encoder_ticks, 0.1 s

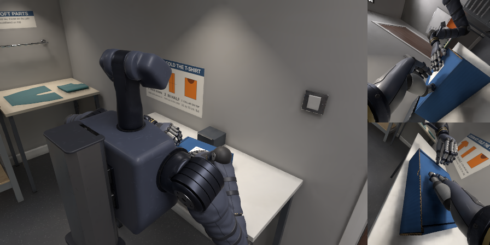R joints 19 16 -34 126 -138 83 159, 403 13 865, 18 14 -97, 28 94 19, 30, tips 55 104 74, 27 144 97, 6 153 102, -18 145 97, -40 122 86. L joints 13 70 -27 110 -32 49 73, 434 196 925, 34 -63 -70, 11 77 -63, 24, tips 15 -28 124, 21 -67 126, 4 -67 125, -12 -68 122, -27 -69 109. Torso joints 647. Base. Camera -316 -516 1549, 67 59 -44, 67 -75 1
2268,2225,1658,3484,476,2988,3859,30,55,104,74,27,144,97,6,153,102,-18,145,97,-40,122,86,2196,2843,1742,3303,1680,2608,2879,24,15,-28,124,21,-67,126,4,-67,125,-12,-68,122,-27,-69,109,647,0,0,2048

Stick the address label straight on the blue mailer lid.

2291,2214,1645,3452,470,3009,3860,15,56,104,74,28,143,98,6,146,110,-18,144,98,-40,123,86,2199,2830,1734,3282,1673,2618,2874,51,16,-1,125,21,-67,126,4,-67,125,-12,-68,122,-27,-69,109,646,0,0,2048
